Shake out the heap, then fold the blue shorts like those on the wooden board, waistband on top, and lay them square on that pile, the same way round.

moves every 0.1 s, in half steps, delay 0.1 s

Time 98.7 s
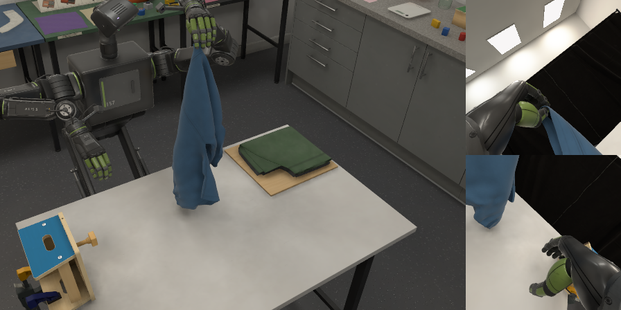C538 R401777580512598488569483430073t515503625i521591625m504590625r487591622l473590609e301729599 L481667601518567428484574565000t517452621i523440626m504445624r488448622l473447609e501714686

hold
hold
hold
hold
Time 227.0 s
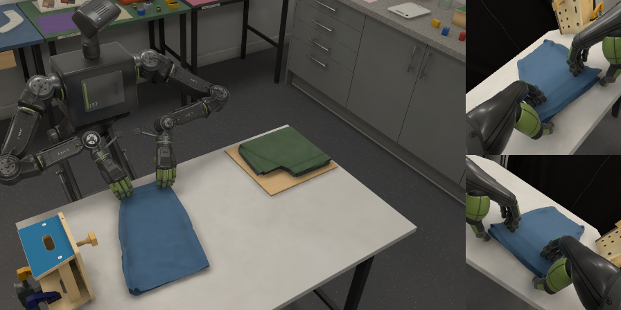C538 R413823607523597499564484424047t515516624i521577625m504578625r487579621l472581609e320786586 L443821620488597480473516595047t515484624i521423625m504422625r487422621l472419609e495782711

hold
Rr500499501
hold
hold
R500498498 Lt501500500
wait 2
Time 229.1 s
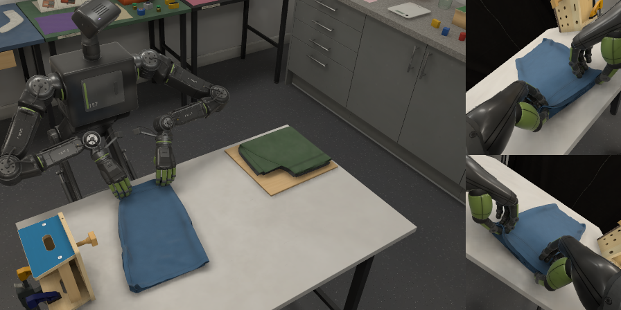C538 R413823608521598502564487424029t515526624i521567626m504570626r488568622l472569609e321786586 L443822621487598482473514595003t517456619i521440624m504436624r487436622l472436609e495782711

R494502504t500504500i500495500m500493499r500495500l500496500 Lt500490496i500510497m500506498r500505499l500503500
R494502504t500504500l500497500 L500508508t500491497r500505499
R496504504t499504500i500495500m499494500r500495499l500495500 L500508510t501486494i499512496m500507498
R494504504t499505500m499499499e500496498 L500508510504498502500t501485493i499513496r501505498l500501500
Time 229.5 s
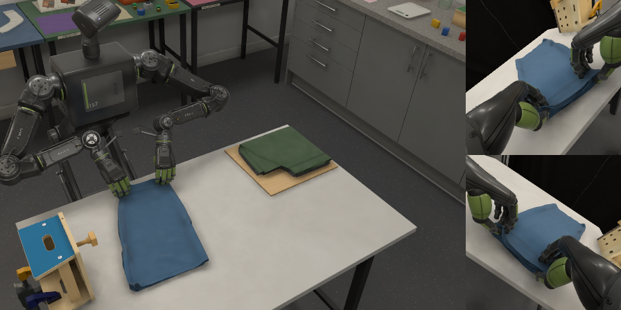C538 R412823609521598502564487424020t516529625i521562626m505566626r488563622l472564609e320786586 L443822622487598482473514595000t518455620i521440624m504439623r487439622l472440609e495782711

Rt499506500i500495500r500495500l500496500 L500508508t501484492i499514495m501507498r501506498l500502500
R494504502t500506499r500496500 L500508508i499515495
R494504504t500507499i500492499r500495500l500495500 L500508508r500503499
Rt500507499i500491499m500499500r500494500l500495500 L500508510t501483492m500507498l501501500
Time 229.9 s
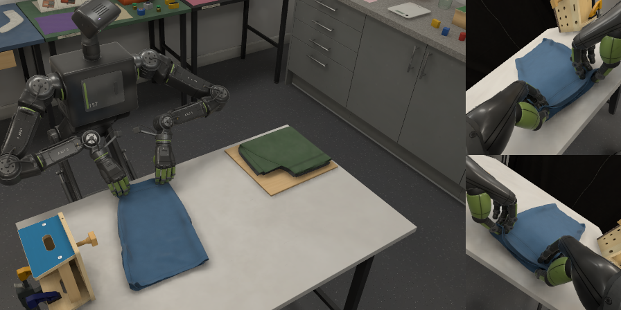C538 R412823609522598502564487424015t515533625i521559627m504567625r487558622l472560609e320785586 L442822623487598483472513595000t518455620i521440625m505440624r488443621l472442609e495782712

Ri500491499r500494500l500494500 Li499516494r500502500
R496506502t499505500r500493499l500494500 Lm500508497r500501500l500501500
R496506502t499506499i500496498r500492499l500494500 Lt501482491r500501500l500501500
Rt499507499 Li500517494m500508497r500502499l500501500
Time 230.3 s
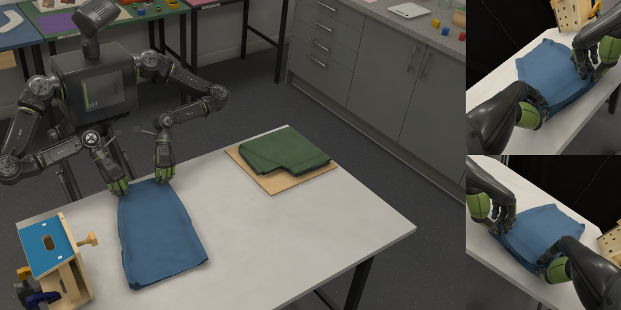C538 R412823610522598501564487424010t516536625i522555627m504566625r487553623l472552610e320786586 L442821624487598483472513595000t517455620i520440625m504440624r488444621l472443609e495782712

Rt500510497i499490497m500498500r501499499l501502500
R496506502t501522491i498485494m500495498
Rt503533485i497479491m500491497 Lm500508497l500501500
Rt503533484i497477490
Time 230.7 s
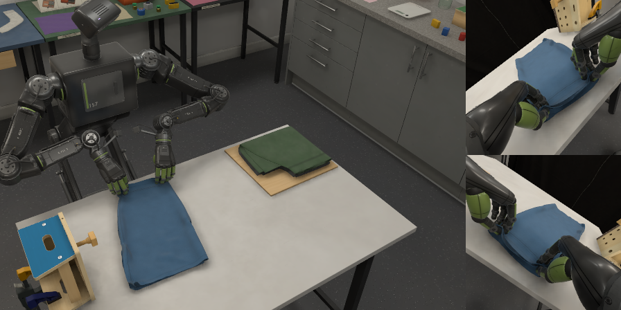C538 R412823610522598502564487424005t516540625i521555627m504564624r488552622l473553610e320786586 L442821624487598483472513595000t518455621i521441625m504441624r488446620l473444609e495782712

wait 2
Rr500499500 Lt501481491
hold
L500510506
L498508510i499518493m501508497l500501500
R496506502 L496506514
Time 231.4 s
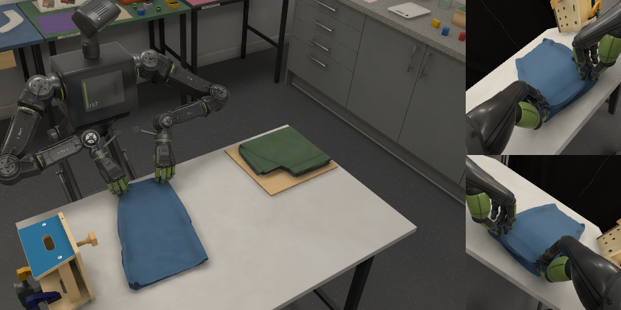C538 R412823610522598502564487424001t516542624i523554627m504560624r488552622l473553610e320786586 L442821624487598483472513595000t518455621i521440625m504441624r488446620l472445609e495782712

R496504502 L494506514
L494506514502500500500t500481490m500508497
L494504514
R498504502 L494504510m500508497
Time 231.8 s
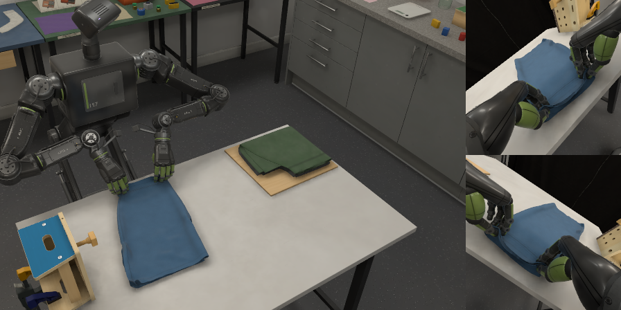C538 R411823610522598502564487424001t516542624i523554627m504560623r488551622l473553610e320786586 L441821626487598483473513595000t519455621i523441625m504442624r488446620l472445609e495782713

hold
Lt500480490
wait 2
Lm501508497 B495500500
B482500500
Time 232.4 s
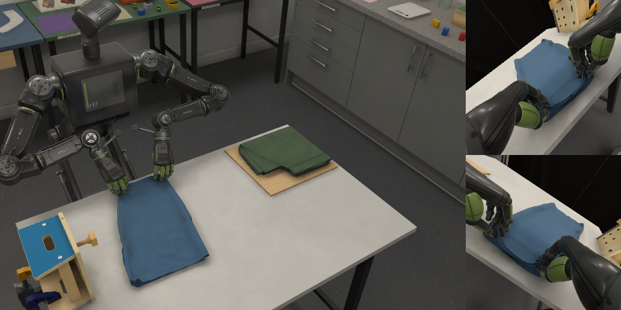C538 R411823610521598502564487424000t516542624i523554627m504560623r488551622l473553610e320786586 L440821627487598483472513595000t519455621i523441625m504443624r488446620l472445609e495782713

B469500500
R490502510 B465500500
Li497519493l500501500 B473500500
Rl500499500 L502506500 B488500499
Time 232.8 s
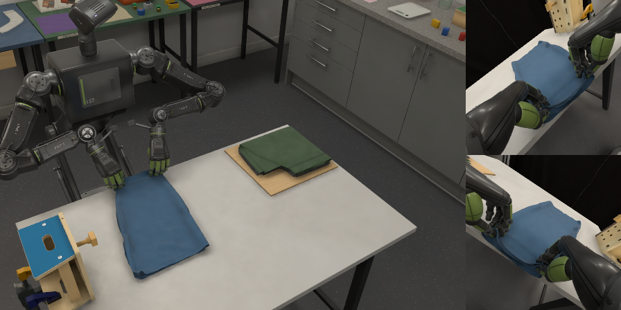C538 R405823619521598502564487424000t516542624i523554627m504560623r488552622l473553610e314786595 L434821636487598483472513595000t519455621i523441625m505443625r488446620l472445609e488782723

Rt505528486m501497499
Ri495477490m501496499r500499500 Lt501479490m500508497
Lt501478489
Rt506528486m500497499r500499500 Li499519492
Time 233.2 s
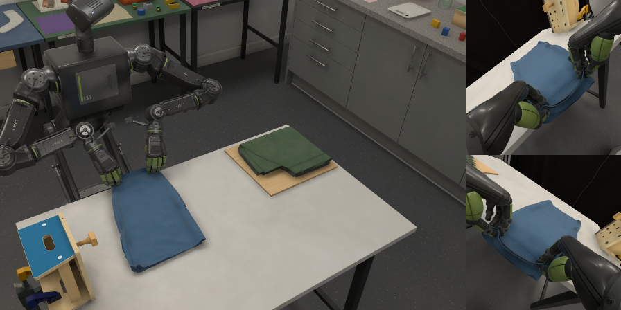C538 R403823622521598502564488424000t512545623i523553626m505559623r488550622l473552610e312786598 L432821638487598483473513595000t518455622i521441626m504445624r488447619l472446609e487782725

Rl500499500 Ll500501500
hold
hold
R500496498500498500500t506527486 L502496498r500499501
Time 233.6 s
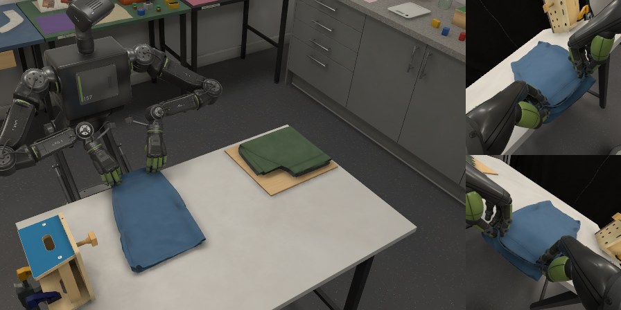C538 R403823622521598502564488424000t512545623i523552626m504559623r488550622l473552610e312786597 L432821638487598483473513595000t519455622i524442626m504445624r488447620l472447609e487782725

R500492498t505518492i497486494m500497500r500503500l499503500 L502492498502498500500t498487494i497513495m500503498r500497501l500497500
R500492498500498500500t504501498i498499498m500500501r500507500l499507500 L502492500500496500500t496501500i497504498m500498500r500495501l500494500
R500492500t503491501i498505499m500500502r500510500l500507500 L502492502t496512503i498497500m500492501r499492501l500492500
R498492502500498500500t503484502i498512500m500504502r500507499l500509500 L500492504t496515503i499495500m500491501r499492501l500490500
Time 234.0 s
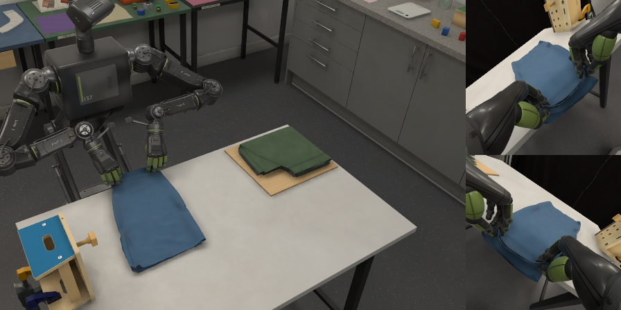C538 R403822621521598502565488425000t512545623i523553626m504560624r488553622l472554610e312785597 L433820638487598483471512595000t518456622i522441626m504445624r488444620l472445609e487782724

R498492504498498498500t503486502i498510499m500503501r500506500 L498492504498498500500t497514502i499494500
R498492504498498498500t501489500i499510499m500506500r500508500l501507500 L498494506t498511500i500494499m500495500r500495500l500493500
R496494504t500496500i500503500l500506500 L498496506t500505500i500496500m500496500r500496500l500495500
R496496504500498498500t500496500i500504500m500506500r500507500l500508500 L500496506500498500500t500503500i500495500m500495500r500495500l500494500
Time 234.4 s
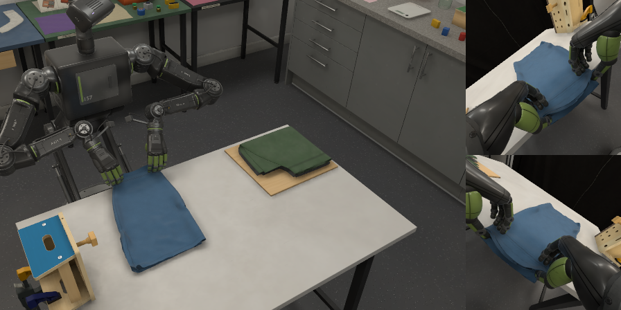C538 R403821622521598502566487426021t515529624i521565625m504563625r488562621l472564610e312784597 L433819639487598482470513595022t515472625i521436625m504436625r487436621l472434609e487782725

Rt500495500i500505500m500506500r500506500l500508500 L500498506498498500500t501503500i500495500m500494500r500494500l500494500
R496500502498498500500t500495500i500505500m500505500r500506500l500506500 L498498506498498498500t500504500i500495500l500495500
R496500502498498498500t500496500i500504500m500504500l500504500 L498500506498498498500t500505500i500495500m500496500r500495500l500495500
R496502504498498498500t500495500i500505500m500505500r500505500l500505500 L498502506496498498500t500505500i500495500m500495500r500495500l500495500
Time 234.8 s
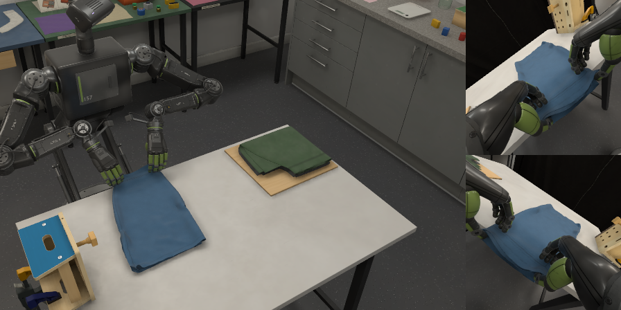C538 R403821622522598501567486427033t515523624i521571625m504571625r488571621l473573610e311784597 L433819640488597481469514594032t515477624i521430625m504429625r487429621l472427609e487782726

R496502504496498496500t500495500i500505500m500505500r500505500l500505500 L498502506496498498500t500505500i500495500m500495500r500495500l500495500
R496502504496498496500t500494500i500506500m500506500r500506500l500506500 L498502506494498498500t500506500i500495500m500495500r500495500l500495500
R496502502496498496500t500495500r500505500 L498502506494498498500t500507500i500496500m500496500r500496500l501496500
R496504502494498494500t500494500i500505500m500505500r500505500l500505499 L498504506494498498500t500506500i500495500m500495500r500495500l501495500
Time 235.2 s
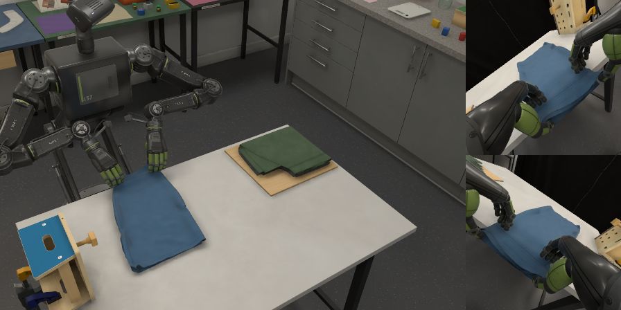C538 R402822623524597500567483428045t515517624i521577625m504577625r488577621l472579610e309785598 L433820641489597478467518593044t515482624i521423625m504423625r487423621l472421609e486783728

R496504504494498494500t500495500i500505500m500504500r500505500l500504499 L496504506492498498500t500505500i500495500m500495500r500495500l500495500
R496504504494498494500t500496500m500504500r500504500l500504500 L496504506492500498500i500496500m500496500r500496500
R498506504494498494500t500497500i500503500m500504500r500503500 L498506506492500496500t500503500i500497500m500497500r500497500l500497500
R498506502494500494500i500502500r500502500l500502500 L500506506492500496500i500498500m500498500
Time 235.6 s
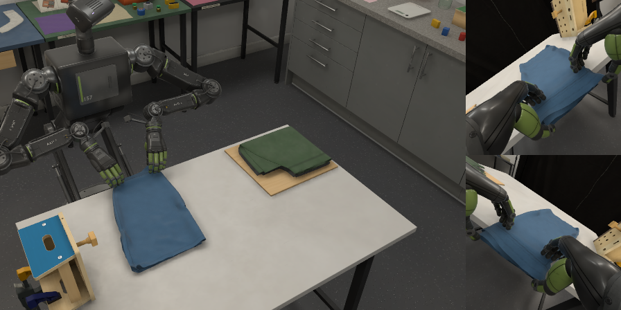C538 R402822623528596496568477430056t515511624i521582625m504582625r488583621l472585609e307786599 L432821642491596473467523591056t515489624i521418625m504418625r487417621l472415609e485785730

R498506502492500492500 L498504506490500496500
R498506502492500492500 L498504504490498496500
R498506502492500492500 L498506502488500496500
R498504500490500490500 L498506500486500494500
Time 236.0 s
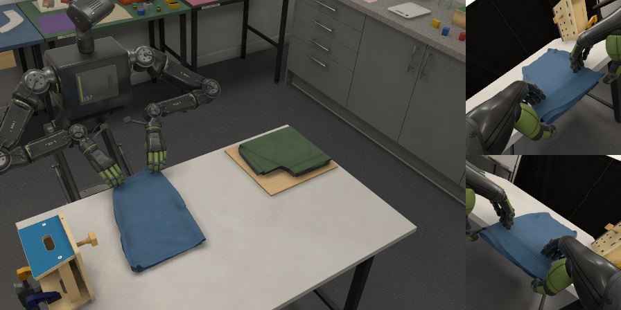C538 R402824623533594490567469432060t515510624i521584625m504585625r488585621l472587609e305789601 L433822643494594466467530589060t515491624i521416625m504416625r487416621l472413609e484787734

R498506502488500488500m500499500e490508510 L500506502484500495500l500501500
R498506502488500486500 L498506502484500495500
R500508500486500486500t500502500i500499500r500495500l500495500 L498508502482500495500t500498500i500501500r500504500l500505500
R500510500484500485500t500501500m500499500r500499500l500499500 L498508500480500493500t500499500m500501500r500501500l500501500
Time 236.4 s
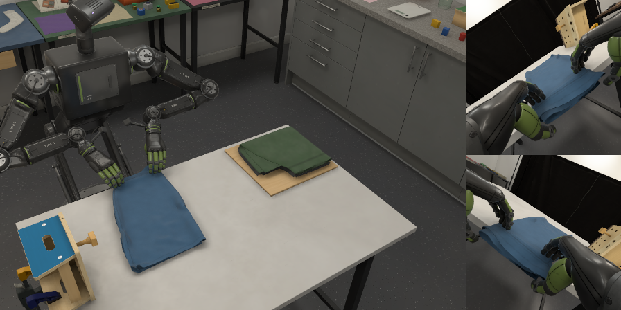C538 R402825623542589482563458435060t515510624i521584625m504584625r488585621l472587609e302791603 L433823642498589455468542585060t515491624i521416625m504416625r487415621l472414609e482789739

R500508500483500483500r500496500l500497500 L500508500478500491500r500504500l500503500
R500508498483500483500t500505500i500497500m500498500r500496500l500496500 L500508500476500493500t500495500i500503500m500502500r500504500l500503500e489512518
R502510498481500483500t500503500i500497500m500497500r500498500l500499500 L500510500476500493500t500497500i500503500m500503500r500501500l500501500
R502510498481502483500t500508500i500495500r500496500l500497500 L500508498476500491500t500491500i500505500r500503500l500503500
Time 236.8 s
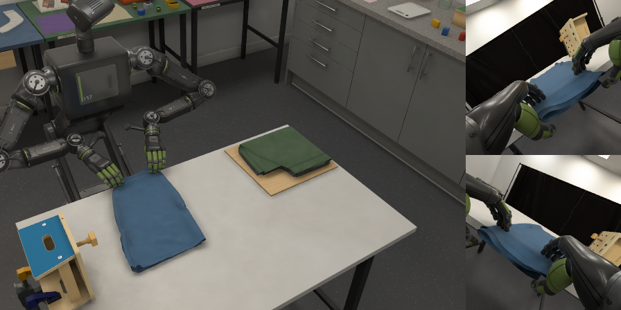C538 R402827623552580472557442442057t515511624i521583625m504583625r488581621l472582609e299794607 L433825642503580441471558577057t515489624i521417625m504417625r487420621l473418609e479793743

R502508498483500483500t501514498i500492499m500495499r500496500l500497500e500512510 L500506498476500491500t500499500i500501500m500501500r501500500l500499500
R502504498490500488500t501514498i500492499m500495499r500495500l500495500 L498504498484502495500t500501500m500501500r500499500
R502500498496500496500t500508499m500495500r500494500l500495500 Lr500498500l500498500
R500500500t500501500i500497500m500496500r500494500l500494500
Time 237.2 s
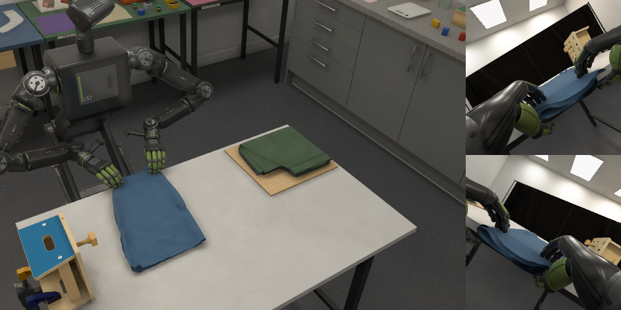C538 R403828622561570463549429449037t516524623i521575624m504578625r488577622l472578609e299797610 L433826641508570429476571566050t515485625i521420625m504419625r488421621l472418609e476796746

Rt500498501i500499501r500494500l500495500
Rm500498500r500495500l500496500
Rt500498500m500498500l500497500
Rt500499500i500499500r500496500
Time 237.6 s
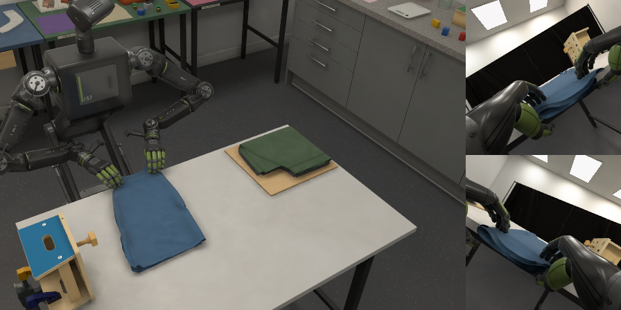C538 R403828622561569462549429450035t515524624i521573625m504574625r488571622l472571609e299797610 L433826641507569428476571566052t515486625i521420625m504419625r487419621l472418609e476796746

Rt500499500l500498500 L502500498
hold
Rt500499500
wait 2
Rt500498500i500502500m500501500r500499499l500502501
Rt500491501i500508501m500507501r500508500l500509501
Rt500484501i500515501m500514501r500512500l500517500
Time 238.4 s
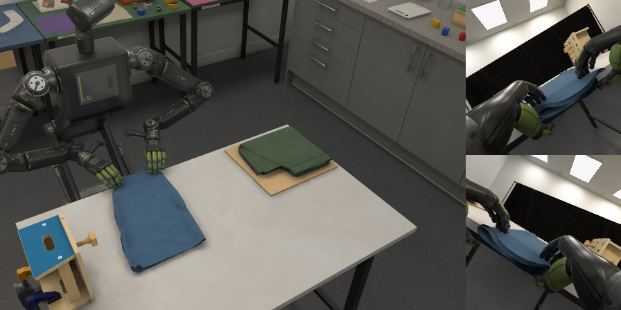C538 R403828622561569462549429450037t515522624i521573625m504574625r487571622l472570609e299797610 L433827641507569428476571566052t515486625i521420625m504419625r487419621l472418609e476796746

Rt500483500i500516500m500515500r500518500l500517499
Rl501511499
Rr500508499
Rr500503499l500503499
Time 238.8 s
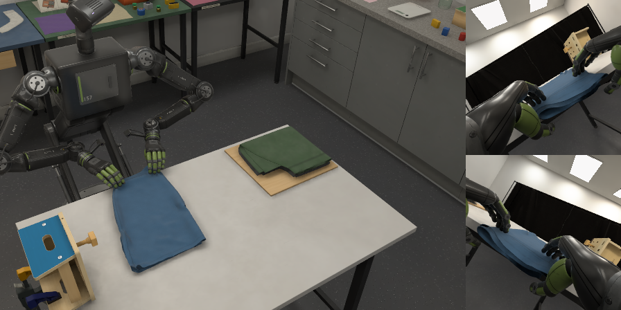C538 R403828622561570462549429449070t515504624i521590626m504589626r487588622l472589609e299797610 L433827641507569428476571566052t515486625i521420625m504419625r487419621l472418609e476796746

hold
R500500500
hold
R498500500
R498502500
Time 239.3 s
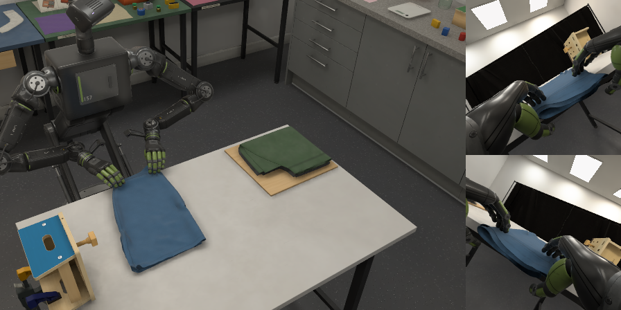C538 R403828622561570462549429449074t515502624i521591626m504591625r487591621l472592608e299797610 L433827641507569428476571566052t515486625i521420625m504419625r487419621l472418609e476796746

R498502502
R498502502
R498502502
R496502502
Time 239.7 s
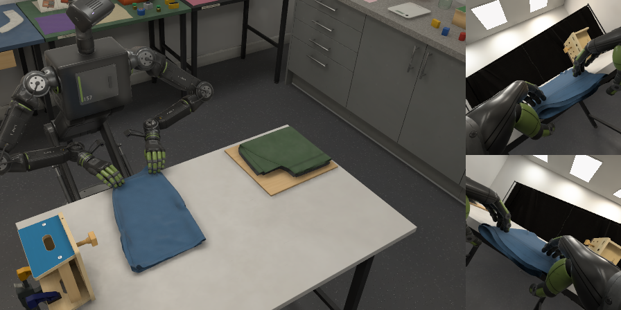C538 R403829622561570462549429449074t515502624i521591626m504591625r487591621l472592608e298798610 L433827641507569428476571566052t515486625i521420625m504419625r487419621l472418609e476796746

hold
R498500500
hold
R500500500
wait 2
R504504498494500494500t500497500i500503500m500503500r500503500l500503499 L502498498502500500500t500501500l500499500
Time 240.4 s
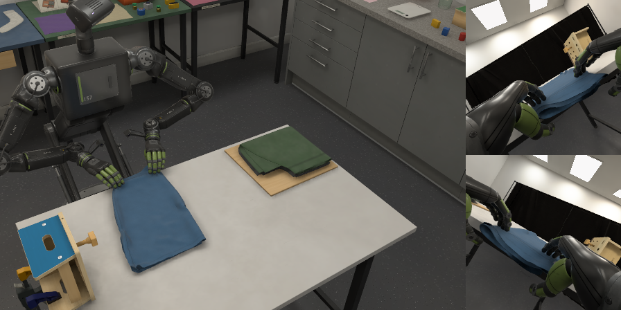C538 R402830623561570462549429449074t515502624i521591626m504591625r487591621l472592608e298798610 L433827641507569428476571566052t515486625i521420625m504419625r487419621l472418609e476796746

R506508496490500490500 L504498498
R506508496488500488500
R508504496488500488500t500501500i500499500m500499500r500499500l500499500
R508502496490500490500m500499500r500499500l500499500
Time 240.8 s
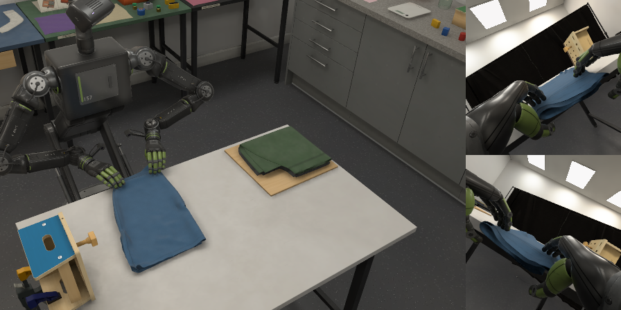C538 R403831622565563458545423454079t515500624i521594626m504593625r487594621l472595607e299800612 L434826641507570429476570567052t515487625i521420625m504419625r487419621l472417609e476795746

R506502494492500490500t500504500i500496500m500496500r500496500l500497501 L500500498498500500500t500499500i500501500r500504500l500505500
R506502494490500490500t500508501i500498500m500498500r500494500l500496502 L502500498t500494500i500503500m500502500r500506500l500506500
R506502494490500490500t500504500i500497500m500497500r500496500l500497501 L502498498496500498500t500499500i500501500m500501500r500502500l500503500
R506500496492500490500t500508500i500497500r500495500l500496501 Lt500494499i500503500m500502500r500503500l500503500
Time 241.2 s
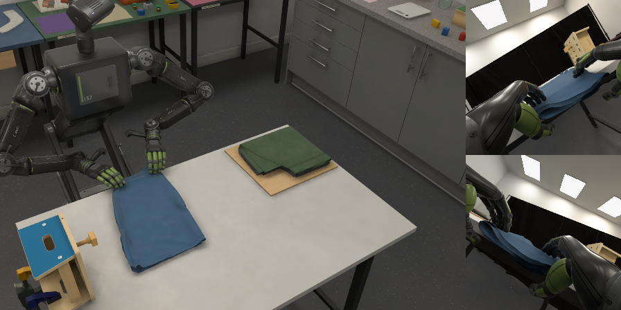C538 R405831621570554453539417461072t515504624i521590626m504590625r487590621l472592608e300802613 L434827640507569428476571566050t515486625i521421625m504420625r487423622l472421609e476795746

R506498496494500494500t500501500i500496500m500497500r500499500l500499500 L500498498496500498500t500500499i500500501m500501500r500499500l501500500
Rt500507500i500497500r500496500l500496500 L500498496t500496500i500502500r500503500l500503500
R500494498t499500500i500497500m500496500r500498500l500498500 L500498496498500500500t500501501i500501500r500501500l500501500
R500494500502500502500t500506500m500498500r500496500l500497500 Lt500496500i500503499m500501500r500503500l500503500
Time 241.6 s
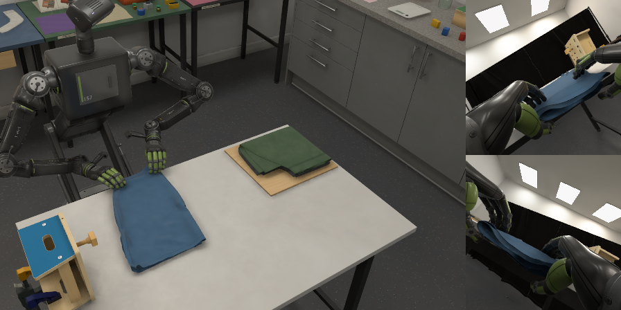C538 R406831620572549451535413465063t515509624i521587626m504588625r487587621l472588609e302803613 L434826640508567426477573564045t515482624i521422626m504421625r487424622l473423609e476796746

R500494500504502504500t500501500i500496500m500496500l500498500 Lt500501500i500501500r501500500l500499500
R500494500504502504500t501506500i500498500m500499500r500496500l500497500 L500498498500498498500t500495499i500503500m500502500r500503500l500502500
R500494500504500504500t501513498i500493499m500496499r500496500l500497500 L502496498t501490498i500505499m500503499
R500492502504500506500t500502500i500498500m500499500r500495500l500496500 Lt501485497i500508499m500504499l500503500
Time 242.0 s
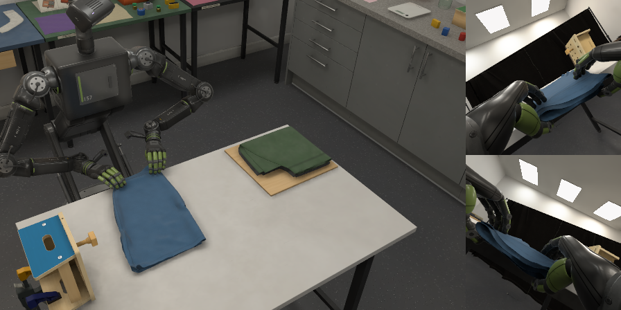C538 R406830620571551451536415462055t515514624i521583626m504584625r487583621l472584609e301802613 L434826639509567426477574564042t515480624i521425625m504423625r488426622l472424610e476796746

R500492502504500506500t500512498i500491499m500494499r500495500l500495500 L500496498502500500500t501487498i500507499m500504499r500502500l500503500
R500492500504500506500t501522495i500486498m500490499r500494500l500495500 Lt500494499m500503500r500503500l500503500
R498492500506502506500t502527492i500484497m500489498l500496500e502492492 L500496498502498500500t500499500m500503500r500503500l500503500
R498492500506502506500t502520494i500488498m500490499r500494500l500494500 L500496500504498502500t499504501i500500501m500501500r500501500l500501500
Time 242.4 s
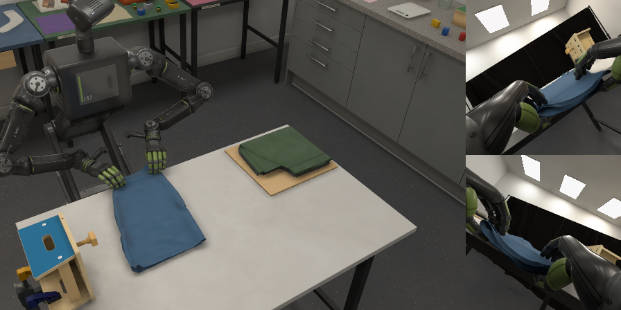C538 R406829620568556453540418460032t516529622i521573624m504578624r487577621l472578609e301801613 L435825639510567427477573564021t516466622i521432624m504427624r487430622l472428609e476796746

R500486502506500506500t501516495r500493500l500493500 L500494500506500502500t499508502i500498501m500502501l500499500
R500484502508500508500t501513496r500493500l500494500 L502494498506500502500t499509502i500497501r500498500l500498500
R500484502510500510500t500512497i500496500m500497500r500493500l500495500 L500492498508500502500t500505502i500500501m500503501r500501500l501500500
R498482504512500510500t500512497l500496500 L500492500512500504500t500497500i500503500m500500499r500504500l500504500
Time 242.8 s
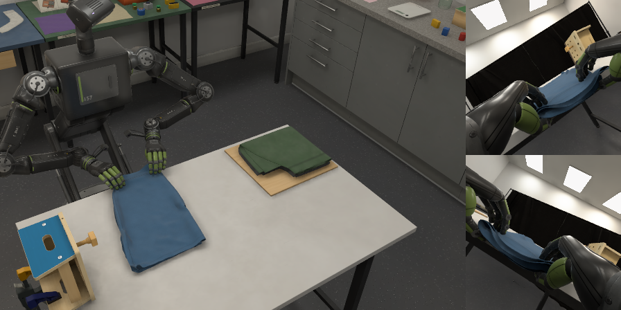C538 R406828620564562456544423455023t516529623i521565623m504569624r487570622l472571609e301800611 L435825639509570430475570567027t515473623i521431625m504429625r487430622l472428610e476796745

R498480504514500512500i500497500r500495500 L500490500514500506500t501487497i500508498m500501499r500505500l500505500
R500488498514500516500t500502500i500501501m500499501r500497500l500497500 L500490498516500505500t502478493i500512496m500504498r500505500l500505500
R502490498517500517500t499497501m500500501r500497500 L502492496516500505500t502477492i499513496m500506499
R502490498517500517500t499497501m500499501l500498500 L502492496516500505500t502481493i499510497m500507499
